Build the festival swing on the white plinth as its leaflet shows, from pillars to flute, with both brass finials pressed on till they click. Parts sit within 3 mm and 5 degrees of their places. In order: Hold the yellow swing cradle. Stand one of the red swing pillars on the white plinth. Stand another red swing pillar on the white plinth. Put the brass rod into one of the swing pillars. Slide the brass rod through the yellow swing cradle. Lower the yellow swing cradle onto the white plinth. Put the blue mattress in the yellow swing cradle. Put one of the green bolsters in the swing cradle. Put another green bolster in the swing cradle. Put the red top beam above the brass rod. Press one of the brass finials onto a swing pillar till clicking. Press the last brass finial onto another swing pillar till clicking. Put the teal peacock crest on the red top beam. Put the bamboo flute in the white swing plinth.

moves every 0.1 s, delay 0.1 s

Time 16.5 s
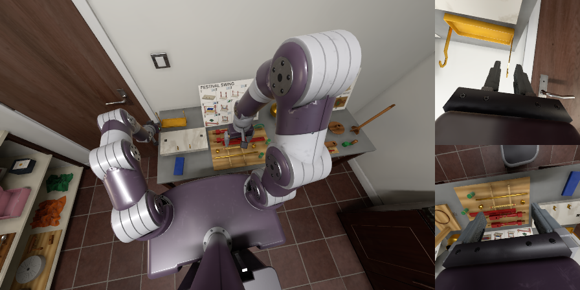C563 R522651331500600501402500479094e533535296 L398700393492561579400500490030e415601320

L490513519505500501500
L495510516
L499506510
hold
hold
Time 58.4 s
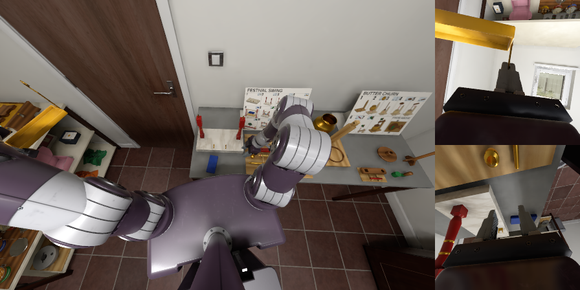C563 R539703342462593501495500400044e555584318 L325598304424556533461500408003e425534261

hold
hold
hold
hold
hold
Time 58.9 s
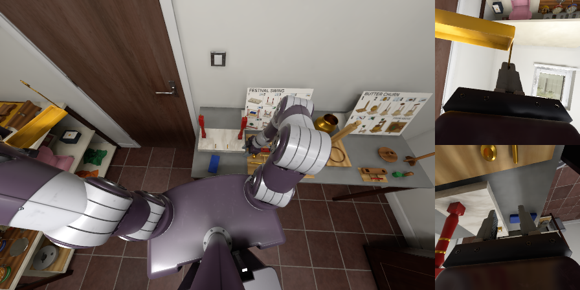C563 R539703342462592502495500400044e554584319 L325597305423555533461500408003e424534262

hold
hold
hold
hold
R508499498500500499484 L503498499
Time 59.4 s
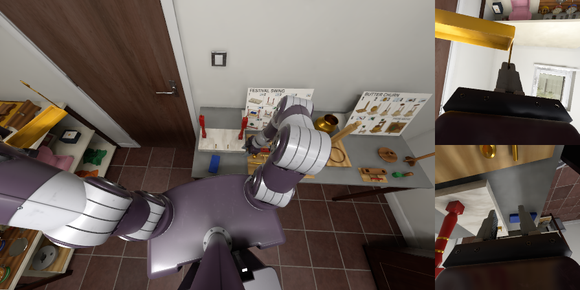C563 R539702342462593502495500400044e555584319 L326598305424556533461500408003e426534262

R514498496500500498500 L501499499
R526496494500500495500
R537495492500500493500
R547494490499500491500
R552495488499500490500
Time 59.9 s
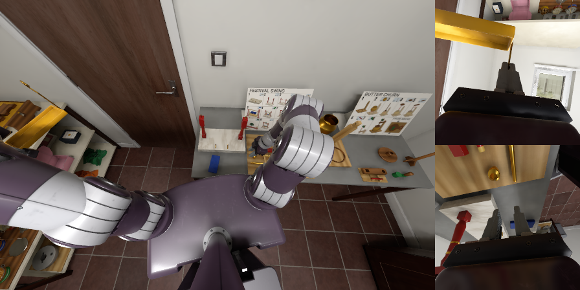C563 R555701339471596502495500400028e562581316 L325598305424556533461500408003e426534262

R554494488499499489500
R554494489499499489500
R554494488499500489500
R553494488499500489500
R546495490499500490500
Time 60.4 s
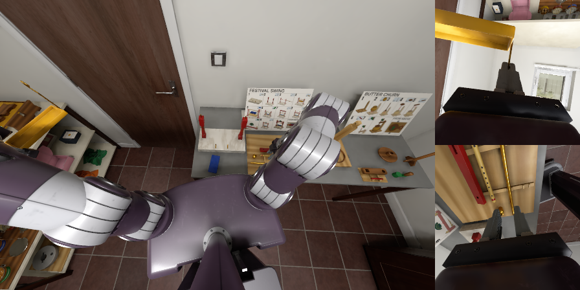C563 R580698334487599501496501400028e571577313 L325598305424556533461500408003e426534262

R539498492499500491500
R531505493499500493500
R524512494499500494500
R514515497
R506513499
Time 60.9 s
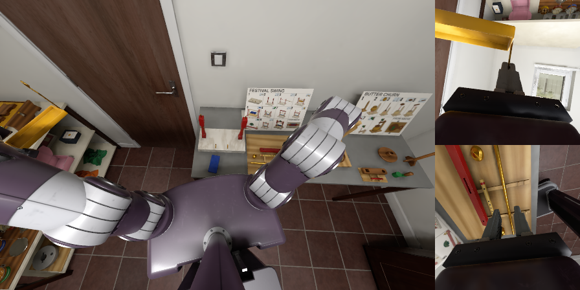C563 R596700331499600500496500400028e578578311 L325598305424556533461500408003e425534262

R501508499
hold
hold
hold
hold
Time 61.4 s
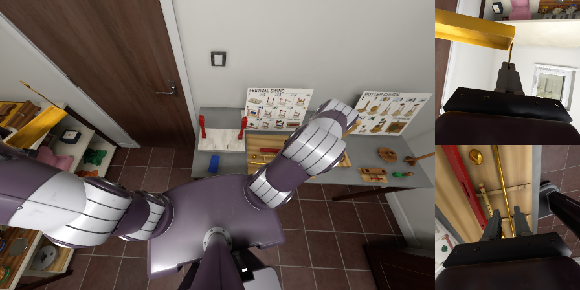C563 R597703330500600500496500400028e580582312 L325598305424556533461500408003e425534262

hold
R500499500
R499499500
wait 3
R499505500
R498511501
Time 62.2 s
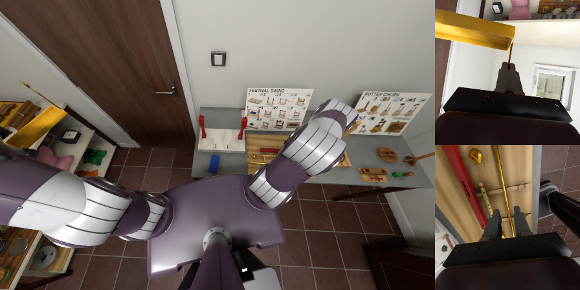C563 R597704331500600500496500400028e580582312 L325598305424556533461500408003e426534262

R497518501
R497524502
R497529501501500499500
R498529500501500499500
R499526499
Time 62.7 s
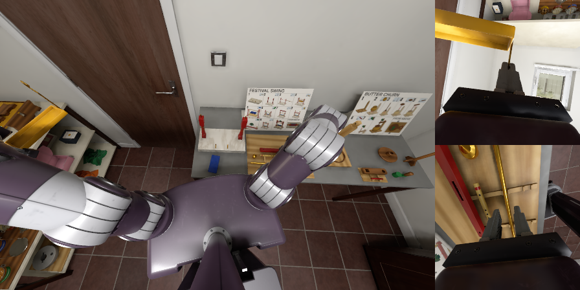C563 R595717332500600500496500400028e581594315 L325598305424556533461500408003e425534262

R500523499
R500517499
R500512499
R500506500
hold
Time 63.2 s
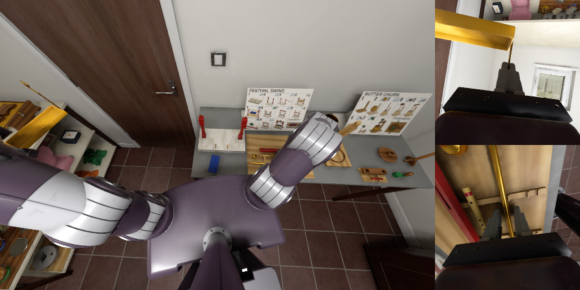C563 R595726332500600500496500400028e583602317 L325598305424556533461500408003e425534262

hold
hold
R500499499500500500472
hold
hold
hold
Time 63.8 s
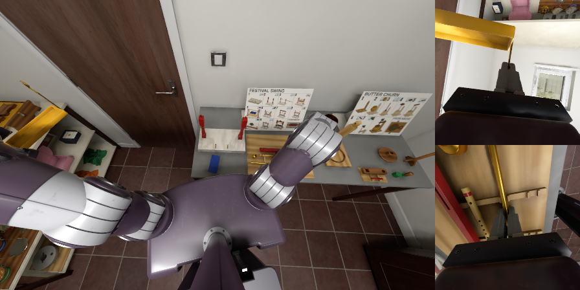C563 R595725332500600500496500400009e583602317 L325598305424556533461500408003e425534262

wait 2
R500494499
R500486499
R500475501
R499466504
R498463511
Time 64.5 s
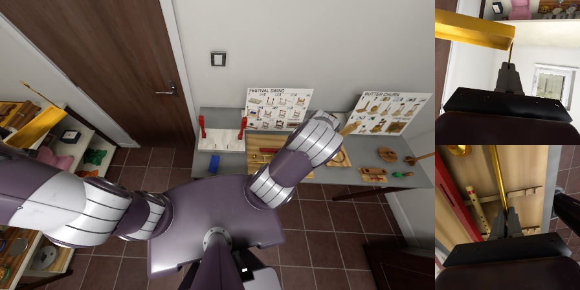C563 R595718332500600501496501400009e581593316 L325598304423556532461500408003e425534261

R497465518
R497466527
R496465533
R495464536
R495463537500500500500
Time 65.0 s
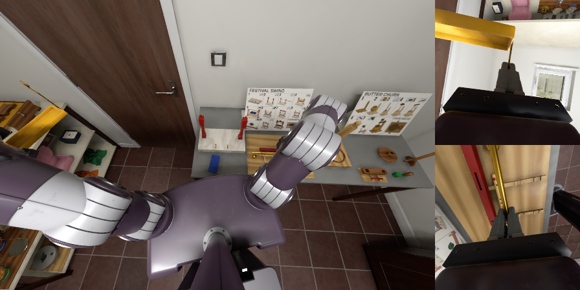C563 R593702343501600500496500400009e576582318 L325598304423556533461500408003e426534262

R495462538
R495463537500499500500
R495468533
R496474529
R496481528
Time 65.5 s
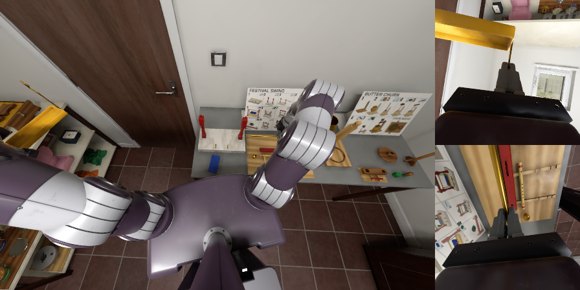C563 R590682363501600500496500400009e568573323 L325598304424556533461500408003e426534261

R496487527
R496493522
R497497516
R498499508
hold
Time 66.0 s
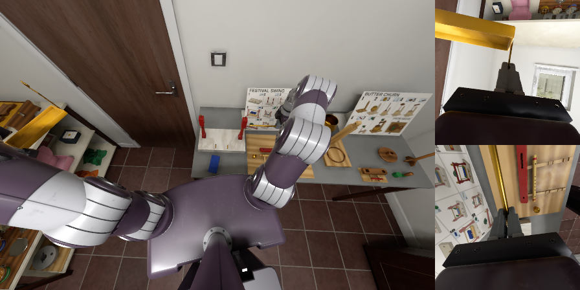C563 R588678374501600500496500400009e566575327 L325598304424556533461500408003e426534261

hold
hold
hold
R500498499
hold
hold
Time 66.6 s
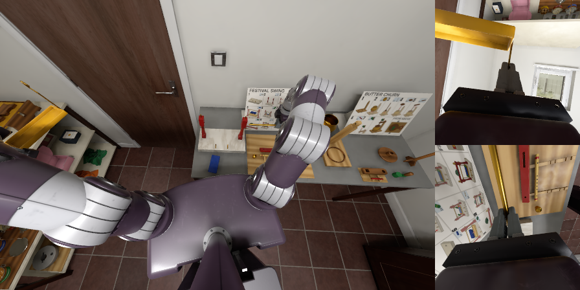C563 R588678374501600500496500400009e566575327 L325598304424556532461500408003e426534261

R500498498
hold
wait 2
R498498500
R495498500500501499500
R494498500
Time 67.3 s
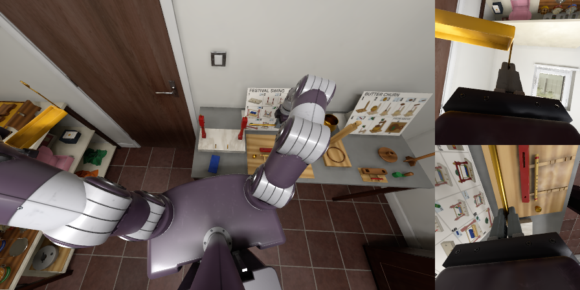C563 R587678375501600500496500400009e565574327 L325598304424556533461500408003e425534261

R494498500
R496498500
hold
hold
hold
